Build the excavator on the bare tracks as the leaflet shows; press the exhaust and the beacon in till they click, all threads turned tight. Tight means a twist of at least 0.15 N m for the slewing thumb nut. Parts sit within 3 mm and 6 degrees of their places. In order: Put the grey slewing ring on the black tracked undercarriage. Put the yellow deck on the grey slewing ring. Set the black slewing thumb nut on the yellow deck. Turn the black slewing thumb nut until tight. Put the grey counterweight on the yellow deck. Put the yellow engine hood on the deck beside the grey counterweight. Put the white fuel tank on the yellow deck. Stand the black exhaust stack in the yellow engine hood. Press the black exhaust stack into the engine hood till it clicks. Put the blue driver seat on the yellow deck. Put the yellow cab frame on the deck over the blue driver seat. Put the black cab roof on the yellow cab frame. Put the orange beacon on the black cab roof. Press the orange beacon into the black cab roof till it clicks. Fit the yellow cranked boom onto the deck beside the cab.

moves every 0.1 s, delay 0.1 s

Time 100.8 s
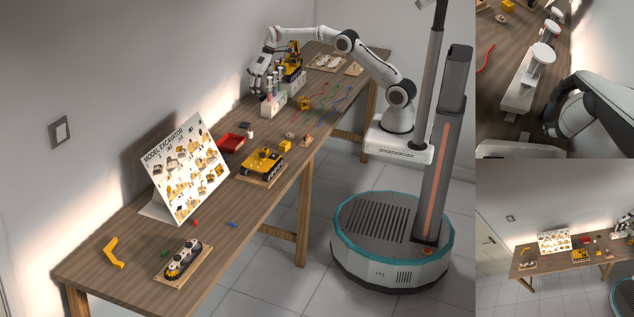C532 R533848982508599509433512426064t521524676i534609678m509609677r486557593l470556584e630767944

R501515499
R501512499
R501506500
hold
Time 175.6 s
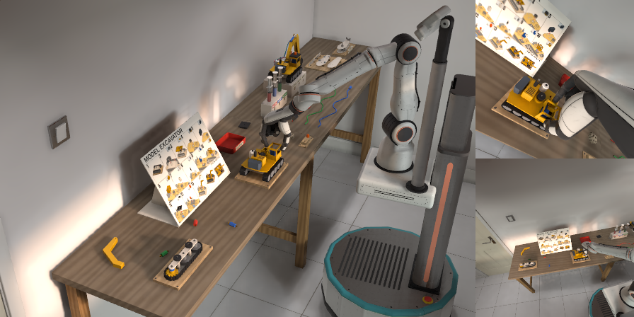C532 R538830810500600499411501546032t521529676i521604678m509562597r486559584l469557576e664725816

Rm500500503r500500503l500500502
R501493501m500500502r500500503l501500502
R501483501l501500502
R498478510r500499502l501500502
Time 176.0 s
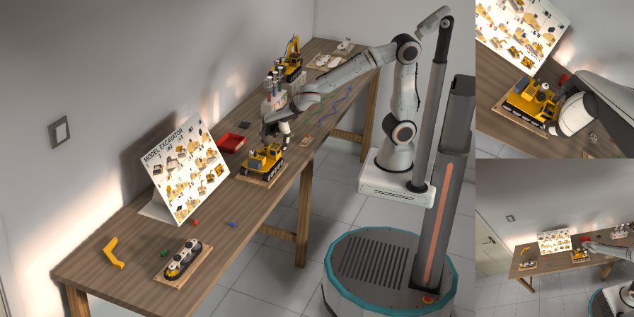C532 R538830810500600499411501546034t521528677i521606678m509561605r486558592l469556582e664725816

R493482527
R488491541500499500500l500499501
R486500549500498500500l500499501
R486508551501498500500
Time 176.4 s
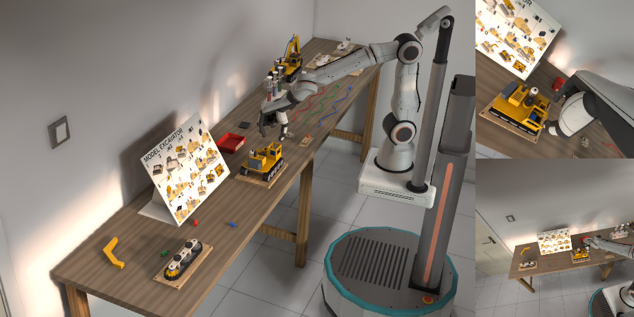C532 R534822819500600499411501545035t521528677i521606678m509561605r486557594l470556584e665725817

R485511551501498501500
R486512551501498501500
R486512551501498501500
R486513550501498501500
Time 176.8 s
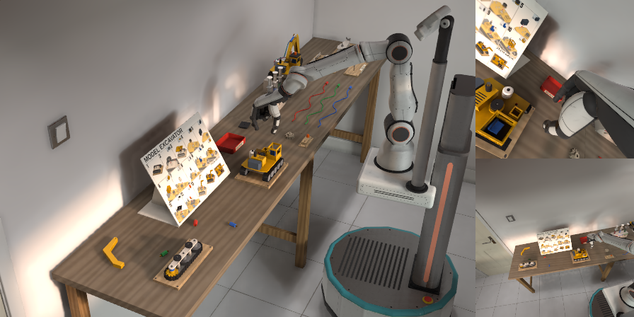C532 R528827842501600499409501542034t521528677i521606678m509561605r486557594l470555585e656726819

R485513552501498501500
R486512551501498501500
R486512552501498501500
R486512550501498501500
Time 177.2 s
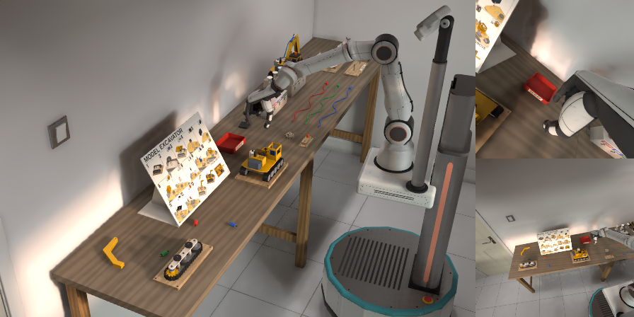C532 R521832864501600499408501538034t521528677i521606678m509561605r486557594l470555585e645729826

R486512550501498501500
R486513550501498501500
R486513550501498501500
R486515549501498501500
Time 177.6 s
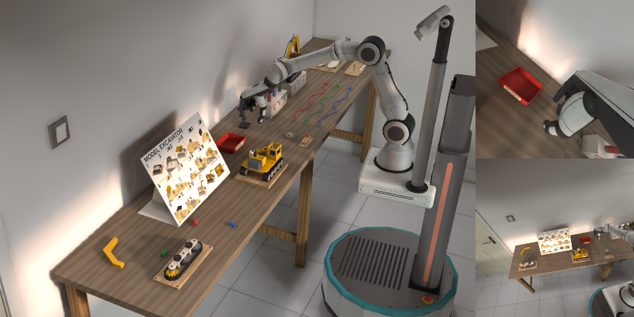C532 R515838886501600499406501535034t521528677i521606678m509561605r486557594l470555585e633735836

R487519546501498501500
R490522537
R493524524501499501500
R497519512
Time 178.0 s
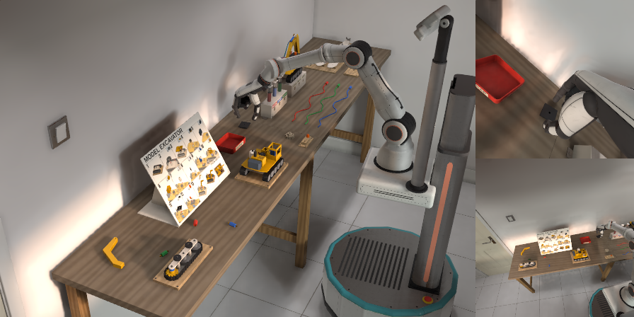C532 R509846905501600499405501532034t521528677i521606678m509561605r486557594l470555585e623745847

R499510503
hold
hold
R501499499
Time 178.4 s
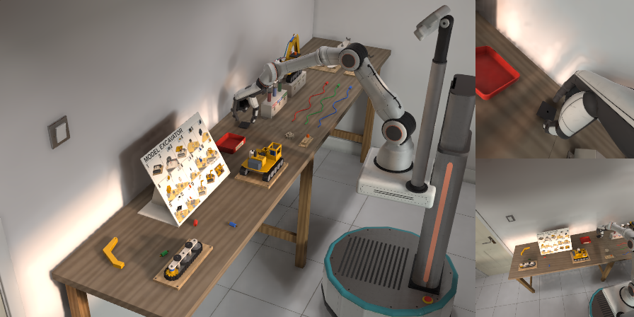C532 R508852909500600500405500531034t521528677i521606678m509561605r486557594l470555585e621747850

hold
hold
R501499498
hold
hold
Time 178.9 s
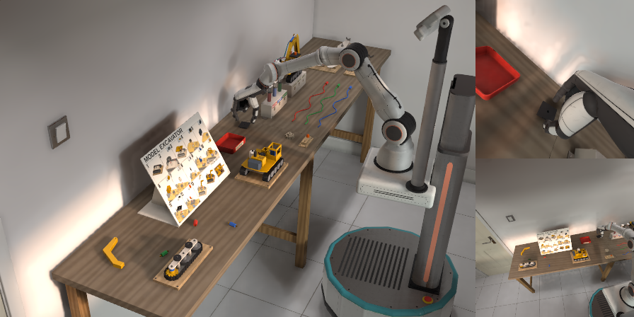C532 R508852908500600500405500531034t521528677i521606678m509561605r486557594l470555585e621747849

hold
R501505500
R501511500
R501514500500501501500
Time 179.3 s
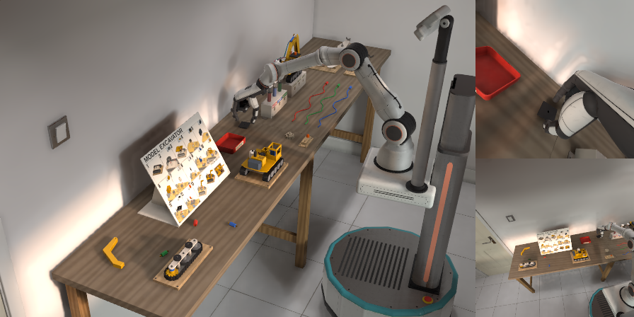C532 R508852908500600500405500531034t521528677i521606678m509561605r486557594l470555585e621747850

R501512499
R501506499
hold
hold
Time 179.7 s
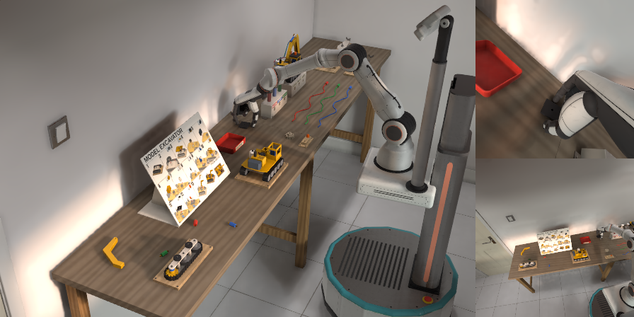C532 R508857908500600500405500532034t521528677i521606678m509561605r486557594l470555585e620748850

Rt500506500i500495500
hold
Ri500495500
Rt500506500i500495500
Rt500506500i500495500
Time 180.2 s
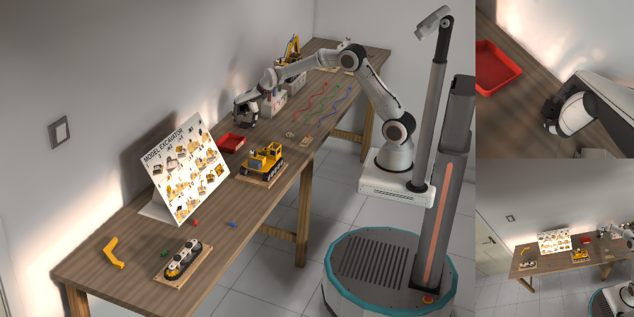C532 R508857908500600500405500532030t521530677i521601678m509561605r486557594l470555585e620749850

Rt500507499i500495500
Rt501508499i500495500
Rt501503499i500499500
Rt500506499i500495499m500500499r500500499l501500499
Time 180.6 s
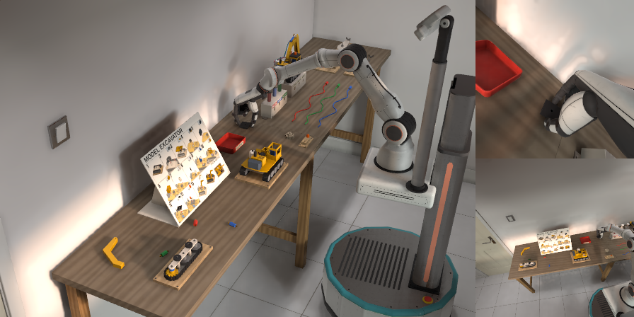C532 R508857908500600500405500532025t521533677i522598678m509561605r486557594l470555585e620749850

Rt501511498i501491498m500500496r500500496l501501496
Rt501513497i501488497m500500495
Ri501489497m500500495r500500496l501501496
Rt501513498m500500495r500500496l501501496
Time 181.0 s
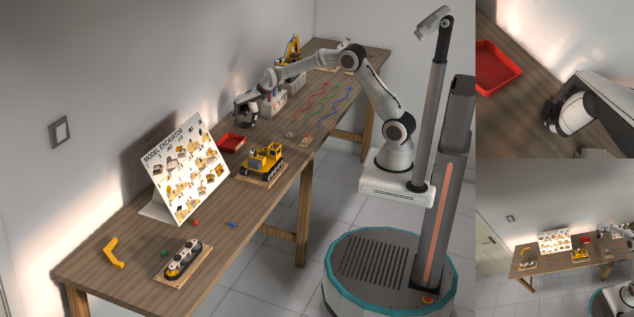C532 R508857908500600500405500532023t521534677i522596678m509562601r486557590l470556581e620749850

Rm500500496r500500496
Rm500500496r500501496l500501497
Rm500500496r499501496l500501497
Rm500500496r499501496l500501497
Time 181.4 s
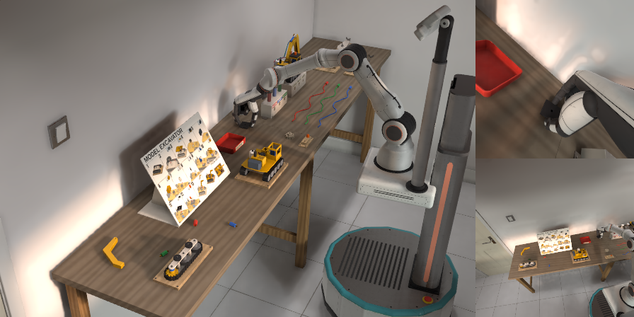C532 R508857908500600500405500532023t521534677i521596678m509562595r487557585l470557577e620749850

R501496498m500500496r499501496l500501497
R502486496
R505476487m500502498r500502498l500501498
R509471472500501500500
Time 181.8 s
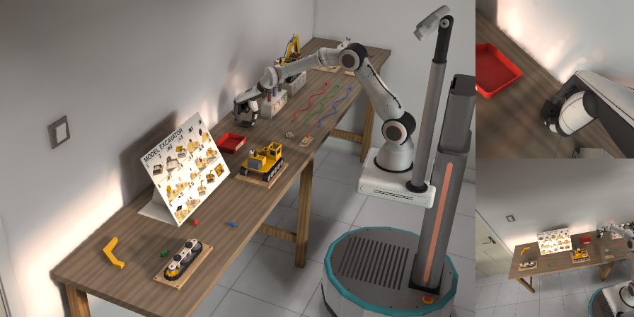C532 R508853907499600500405499532023t521534677i521596678m509562591r486558581l469559573e621747849

R512475460
R515477453500502500500m500501499r499502499
R516481451500502499500
R516482450500502499500
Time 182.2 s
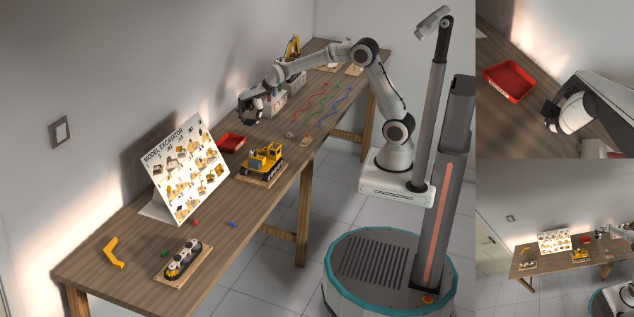C532 R514843890499600501406499535024t521534677i521596678m509564589r486560580l469559572e630738839

R515483450499502499500
R515483450499502499500
R516484451499502499500
R516484450499503499500
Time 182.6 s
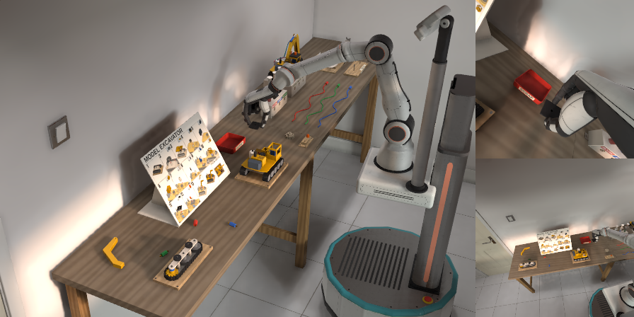C532 R520836868499600501407499538024t521534677i521596678m509564589r485561580l469559572e641731828

R516483451499503499500
R516483450499502499500
R515483450499502499500
R515483450499502499500
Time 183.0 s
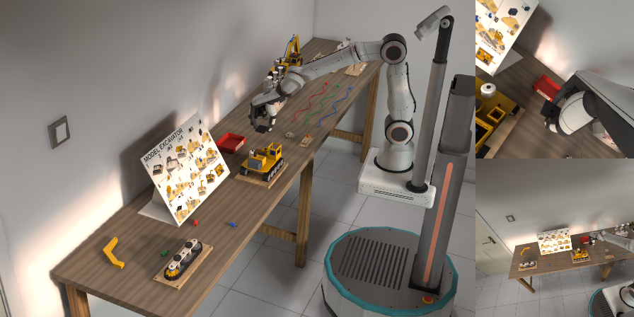C532 R527829846499600501409499542024t521534677i521596678m509564589r485561580l469559572e653727821

R516484451499502499500
R516484452499502499500
R515486452499502499500
R514490453499502499500
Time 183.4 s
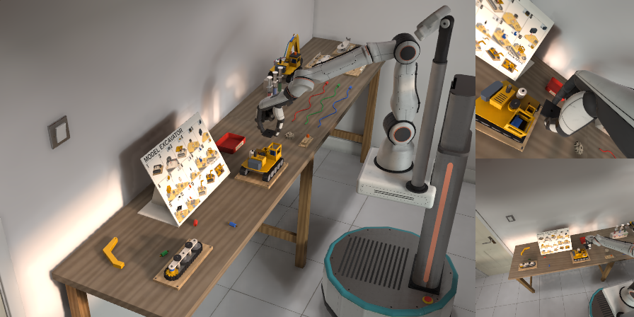C532 R533822825499600501411499545024t521534677i521596678m509564589r485561580l469559572e664725817

R513499459
R509510474499501498500
R504513487
R501507495
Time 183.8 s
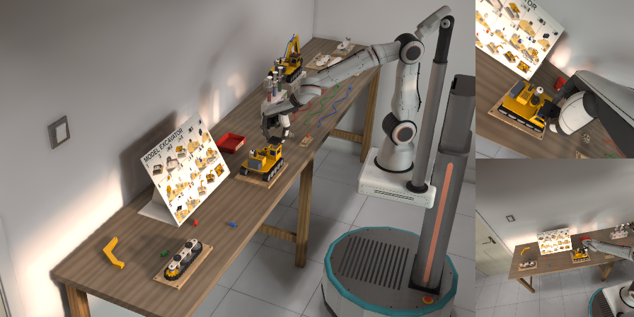C532 R538823810500600501412500547024t521534677i521596678m509564589r485561580l469559572e667725816

R501500499
hold
hold
Rt500512498
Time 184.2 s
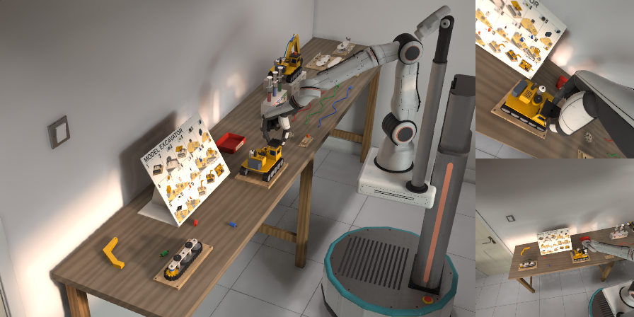C532 R538824809501600500412501547024t521534677i521596678m509564589r485561580l469559572e666725816

hold
R500500502
hold
hold
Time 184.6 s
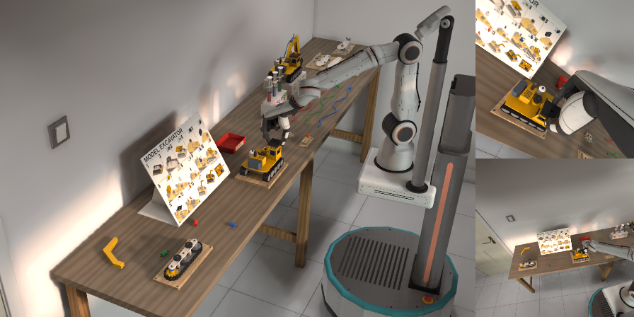C532 R537824810501600500412501547024t520534677i521596678m509564589r485561580l469559572e665725816

hold
R501500500
R501502500500501500500
R500504500
R500505501
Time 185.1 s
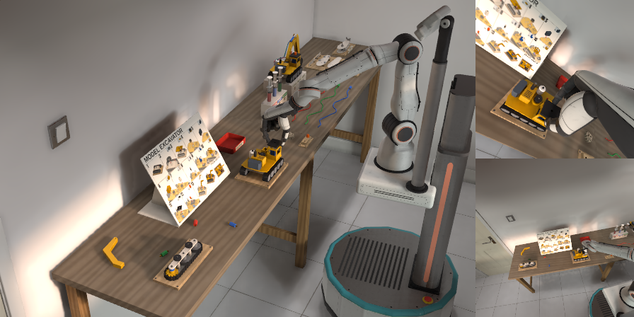C532 R537825810501600500412501548024t520534677i521596678m509564589r485561580l469559572e665725816

R501505501
R501505501
R501503500
hold
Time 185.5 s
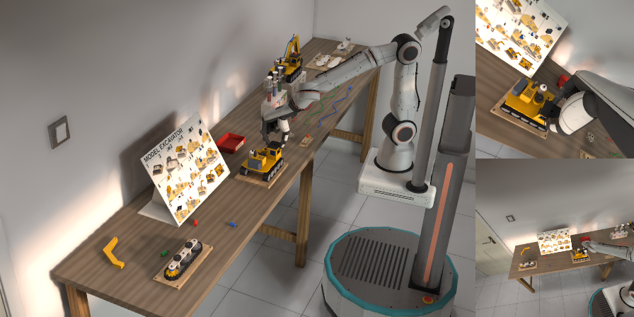C532 R537828810501600500412501548024t520534677i521596678m509564589r485561580l469559572e664725816

hold
R501500501
Rt500509498i501491498
Rt500503500i500497500
Rt500499500i500501500
Rt500499500i500501500
Rt500498500i500502500
Rt500498500i500502500
Rt500495500i500504500m500499502r500499502l500499502
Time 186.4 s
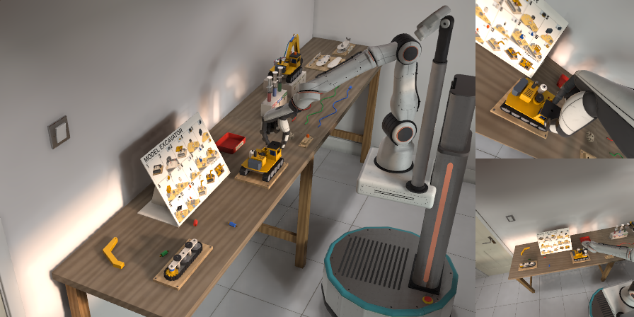C532 R537828810501600500412501548028t520532677i521599678m509564589r485561580l469559572e664725816

Rt501497500m500499508r500498506
Rm500499508r500498505l501497507
Rt501501499m500500509r500498509l501499504
Rm500499507l501498507
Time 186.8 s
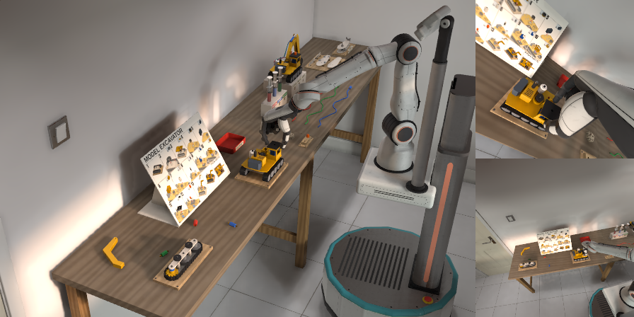C532 R537828810501600500412501548032t521529677i521602678m509563596r485559584l469558575e664725816

Rm500498506r500499507l501499506
R501497501m500499505r500500503l501499505
R501488501r500500502
R503479503
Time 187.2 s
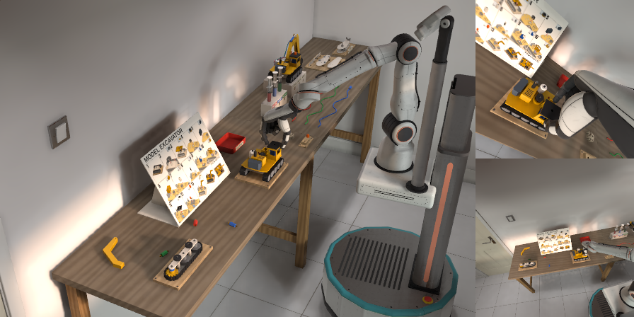C532 R537828810501600500412501548031t521530676i521603678m509561603r486557592l469556583e664725816

R511479516500496500500
R521487531500492500500l500500501
R527497539500489500500
R527505540500487500500
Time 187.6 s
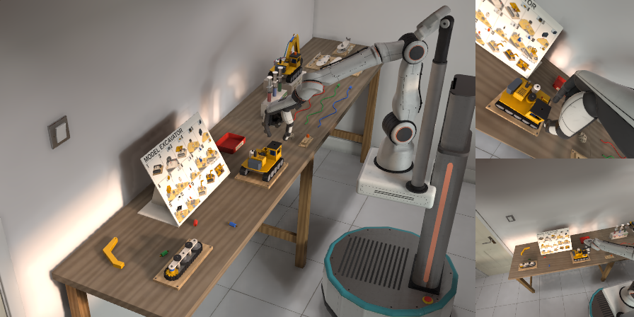C532 R542820816501600500410501543031t521530676i521603678m509561605r486557593l470556584e673725817

R525509537500487500500
R521509531500488500500
R520509528501489499500
R519508528501489499500
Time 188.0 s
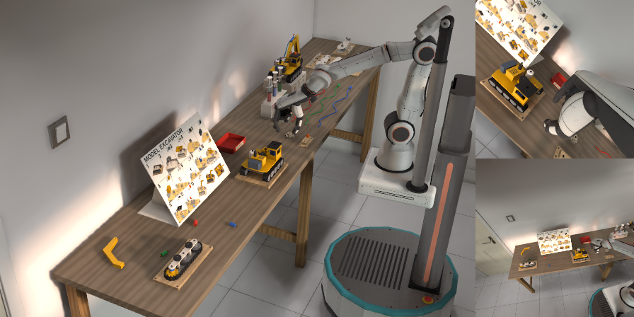C532 R552823832500600499403500524031t521530676i521603678m509561605r486557593l469556585e683726815

R519509527500489500500
R518508526500489500500
R519509527501488499500
R519509528501488499500
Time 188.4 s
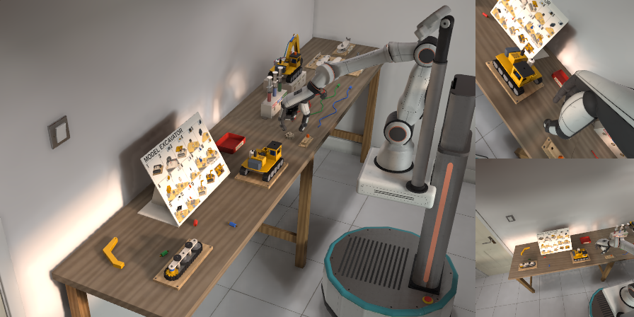C532 R560827843500600499400500508031t521530676i521603678m509561605r486557593l469556585e685726812

R520510530500487499500
R522511532500486499500
R524512535500485500500
R526514538500484499500
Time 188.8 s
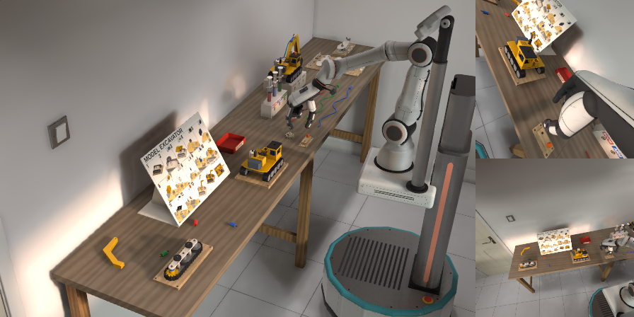C532 R569831856500600500401500488031t521530676i521603678m509561605r486557593l469556585e679726811

R527519539501484499500
R524523535501486499500
R518526525500489498500
R511524514500493498500
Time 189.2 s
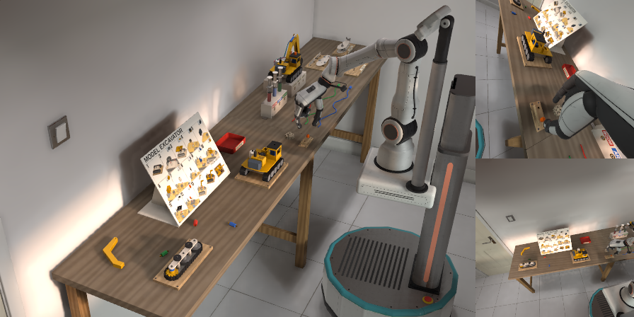C532 R580839873498600500406498466031t521530676i521603678m509561605r486557593l469556585e669725819

R504513506
R501503501501499499500
hold
hold
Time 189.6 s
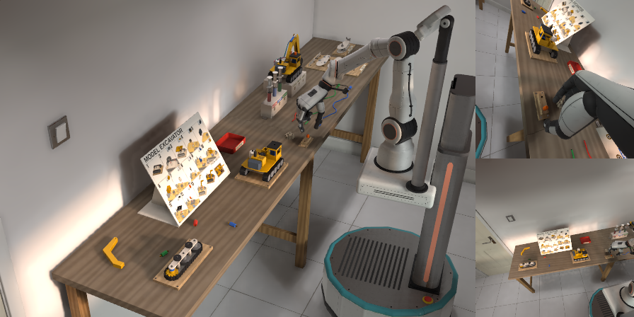C532 R582845877499600500408499460031t521530676i521603678m509561605r486557593l469556585e664725825

hold
hold
R501500499
hold
hold
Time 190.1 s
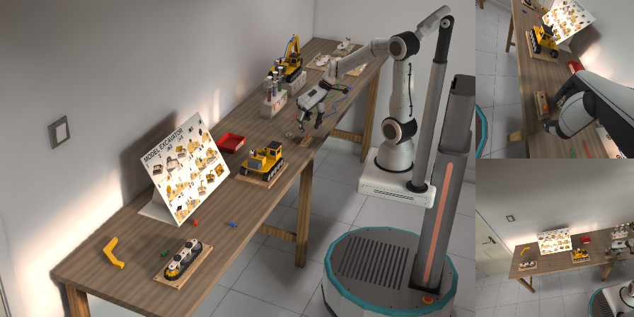C532 R582845876500600500408500460031t521530676i521603678m509561605r486557593l469556585e664725825

R497505495
R494511490
R495515492
R498515497
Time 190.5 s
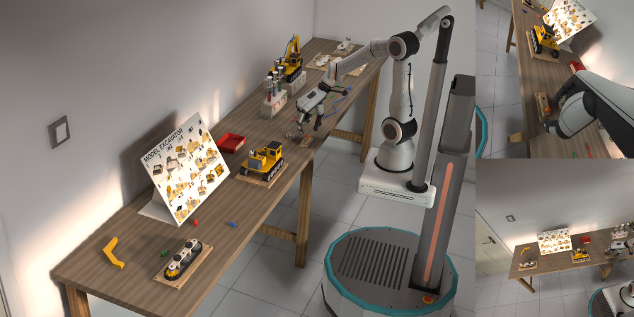C532 R581848874500600500408500460031t521530676i521603678m509561605r486557593l469556585e664726825

R501510500500500500500
R501503500
hold
hold
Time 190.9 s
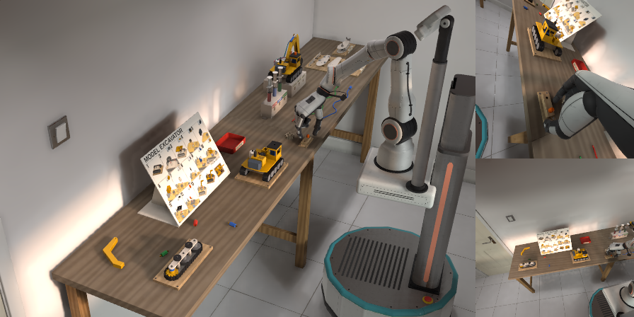C532 R580852874500600500408500460031t521530676i521603678m509561605r486557593l469556585e662726827

Rt500504500i500495500
hold
Ri500495500
Rt500503500i500495500
Ri500495500
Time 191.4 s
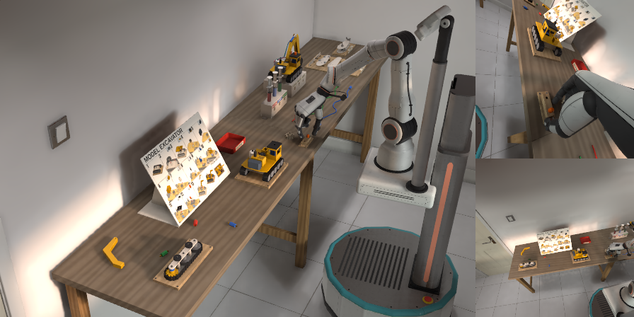C532 R580852874500600500408500460025t521534676i521599678m509561605r486557593l469556585e662726827

Rt500503501i500495500
Rt500503501i500495500
Rt500504500i500495500
Rt500506500i500494500
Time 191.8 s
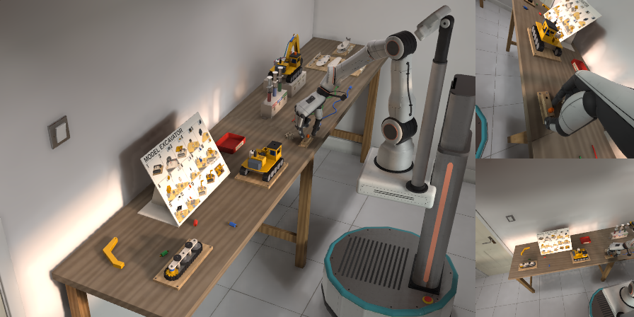C532 R580852874500600500408500460019t521537677i522593678m509561605r486557593l469556585e662726827

Rt500506500i500494500
Rt500505500i501494500
Rt500505500i501494500
Rt499505500i500498500
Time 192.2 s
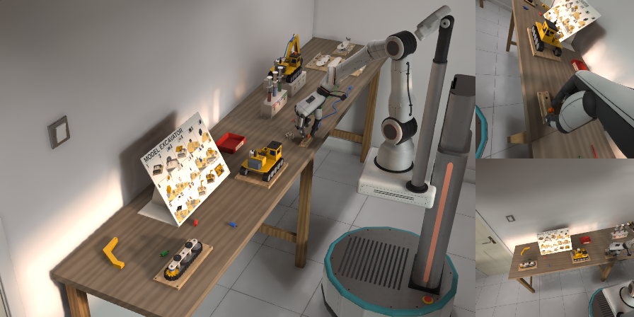C532 R580852874500600500408500460010t522543677i522587679m509561605r486557593l469556585e662726827

Rt500505500i500499499
Rt500506500
Rt500506500
Rt500506500
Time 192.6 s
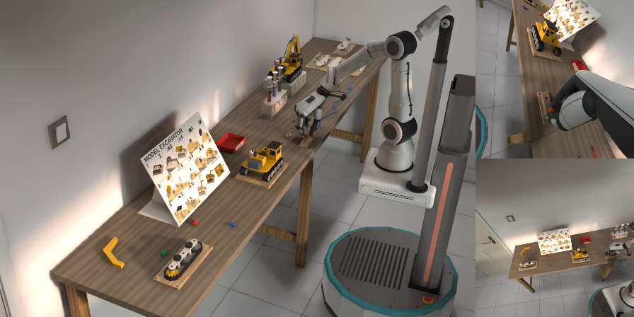C532 R580852874500600500408500460004t521548677i522587679m509562605r486557593l469556585e662726827

Rt500503500
Rt500507498i501492498m500500499r500500499l501500499
Rt501513495i502485495m500500495r500500496l501501496
Rt502518493i504479493
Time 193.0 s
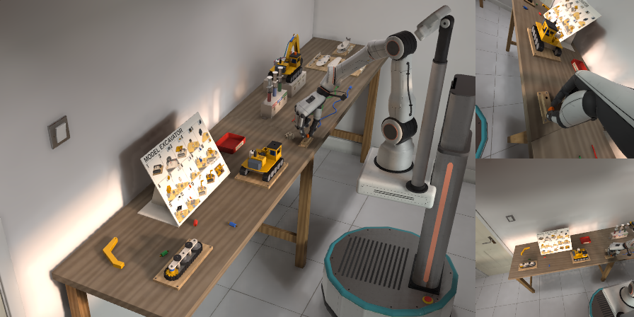C532 R580852874500600500408500460000t521553677i522587679m509562605r486557593l469556585e662726827

Rm500500495r500500496l501501496
Rm500500495r500500496l501501497
Rr500501496l501501497
Rm500500496r500501496l500501497
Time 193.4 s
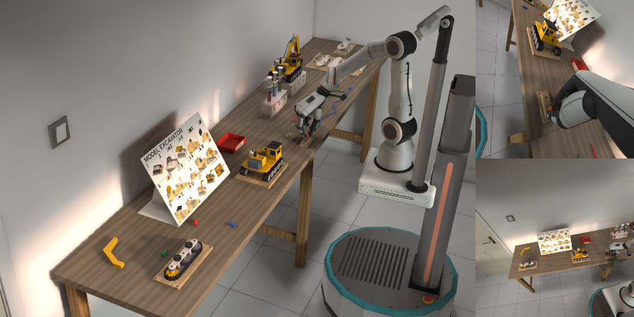C532 R580852874500600500408500461000t523553677i522586678m509562599r486557588l470557579e662726827

Rm500500496r500501496l500501497
hold
R501494498m500500496r500501496l500501497
R500484497m500500496l500501497
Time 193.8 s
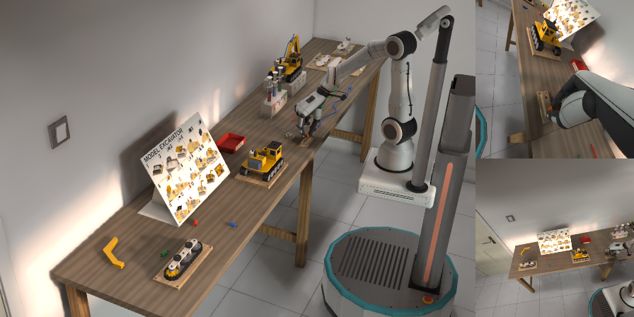C532 R580852874500600500408500461000t523553677i522586678m510562594r486558583l470558576e662726827

R495474489
R487471479500498500500i502483494m500501497r499502498
R480472470t501514495i501486495m500502498l500500499
R476475464500498500500t501512496i501488496
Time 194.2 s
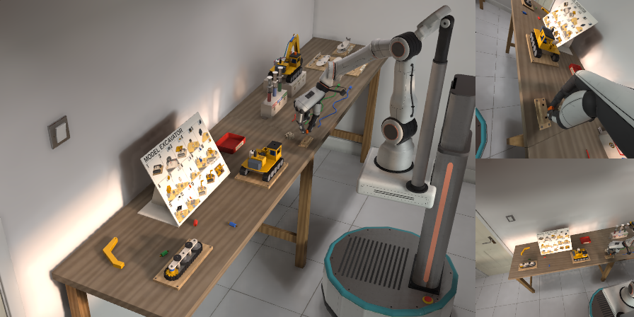C532 R578843869500600500409500459000t522555676i523584678m510563590r486559580l469559573e666725822

R474478461499497500500t502514495i502486496r500501499
R473480460499497500500t502516494i503484495
R472480460499497501500t502517494
R473480460499497501500i503483494
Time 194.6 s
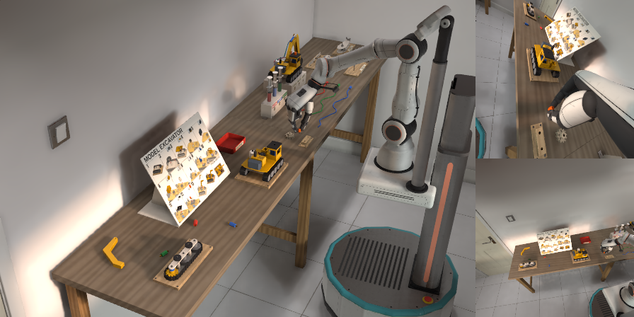C532 R566833852501600501410501456000t522555676i522584678m510564589r486561579l469559572e670725817

R473481460499497501500
R473481460499497501500
R473481460499497501500
R473481459498497501500
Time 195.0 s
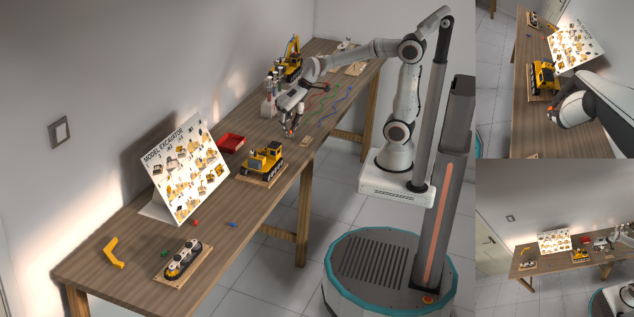C532 R555825835502600501412502452000t522555676i523584678m510564589r486561579l469559572e670725817

R473484459498497501500
R474488461499498501500
R478497468499498501500
R485508478
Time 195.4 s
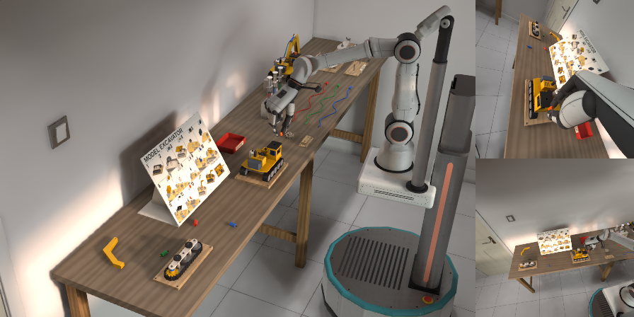C532 R543818817502600501414502448000t522555676i523584678m510564589r486561579l469559572e665725818

R493512489
R498506497499500502500
hold
Rt502511496i501489497
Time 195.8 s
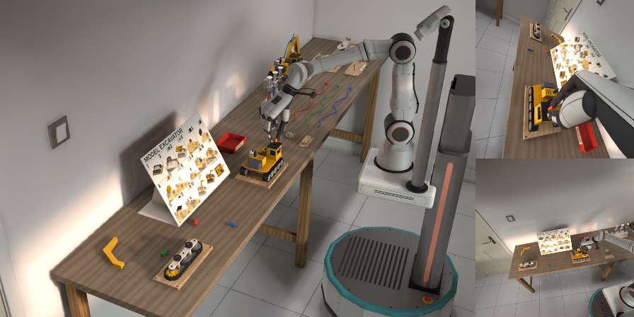C532 R538821810501600500415501447000t522555676i523584678m510564589r486561579l469559572e661725818

Rt502507498i500494498
hold
hold
R501500502
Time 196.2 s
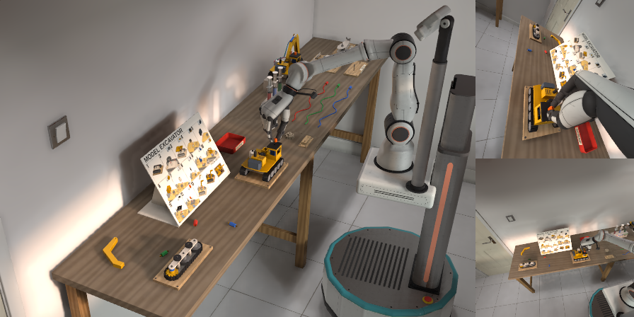C532 R538821810501600500415500447000t522554676i522585678m510564589r486561579l469559572e661725818

hold
R501499501
hold
hold
R502500501499500504500
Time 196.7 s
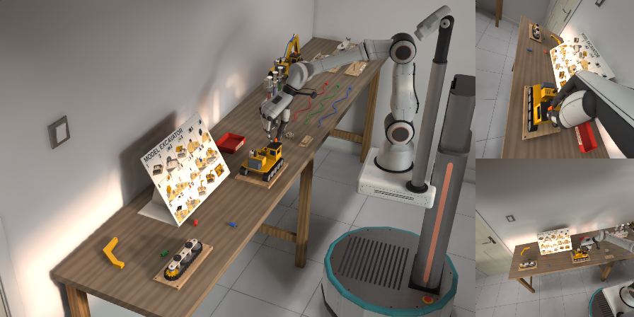C532 R538821810501600500415500447000t522554676i522585678m510564589r486561579l469559572e661725818

R503501500499500508500
R503501500499500510500t501509497i501493498
R503501501498500510500t501508498
R502504501
